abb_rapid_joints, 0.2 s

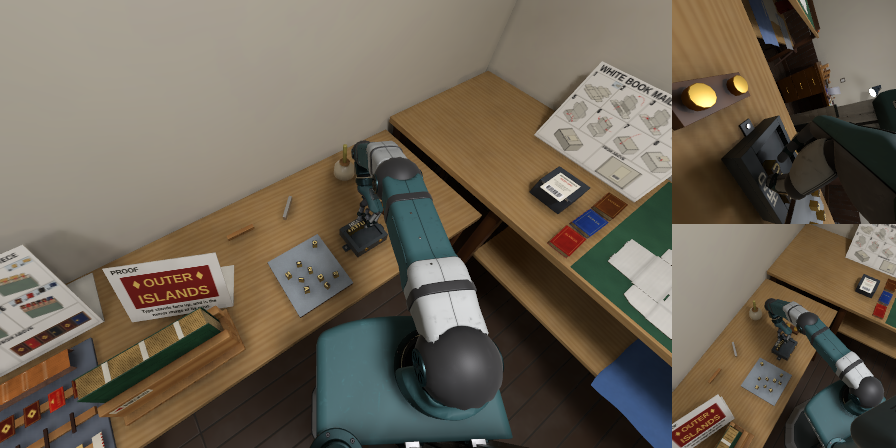R joints -5 86 45 92 142, 558 56 57, -23 35 -91, -82 -57 -1, 11, tips 15 28 125, 16 65 126, 7 44 66. Torso joints 785. Base. Head -2 58. Camera 9 171 923, 53 -2 -85, -3 -100 0
MoveAbsJ [-5.4,85.6,45.2,92.1,142.2], vmax, fine, tool0;
g_MoveTo 11.3;
Set_thumb [15.2,28.2,124.6];
Set_index [15.7,65.3,125.5];
Set_middle [6.9,43.7,66.2];
Set_torso [785.2];
Set_base [0.0,0.0,0.0];
Set_head [-1.9,57.9];

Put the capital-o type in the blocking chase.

g_MoveTo 12.0;
Set_thumb [15.2,27.6,124.6];
Set_index [15.7,65.8,125.6];
Set_middle [6.0,41.7,71.1];
